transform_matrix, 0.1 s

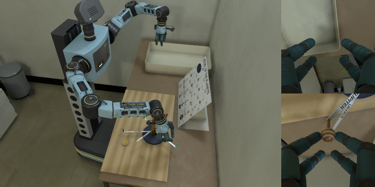R 641 -307 136, 37 0 -93, 1 100 0, 21, tips 19 -18 131, 19 19 131, -19 12 130, -19 -13 130. L 387 371 272, 0 0 -100, 0 -100 0, 43, tips 19 30 131, 19 -29 131, -19 -29 131, -19 29 131. Base. Camera 738 -1008 1175, -24 66 -71, 94 34 0
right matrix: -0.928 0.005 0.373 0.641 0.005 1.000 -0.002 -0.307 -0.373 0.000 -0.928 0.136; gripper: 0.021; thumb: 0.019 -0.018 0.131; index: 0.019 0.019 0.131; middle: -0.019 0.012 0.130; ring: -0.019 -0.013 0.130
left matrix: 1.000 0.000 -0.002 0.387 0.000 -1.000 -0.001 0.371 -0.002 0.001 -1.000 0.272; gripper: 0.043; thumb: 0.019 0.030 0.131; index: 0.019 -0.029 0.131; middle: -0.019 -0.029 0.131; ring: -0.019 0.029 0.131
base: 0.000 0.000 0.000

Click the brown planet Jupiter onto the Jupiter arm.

right matrix: -0.928 0.005 0.373 0.642 0.005 1.000 -0.002 -0.307 -0.373 -0.001 -0.928 0.130; gripper: 0.006; thumb: 0.019 -0.014 0.130; index: 0.019 0.012 0.130
left index: 0.019 -0.029 0.132; middle: -0.019 -0.029 0.132; ring: -0.019 0.029 0.132
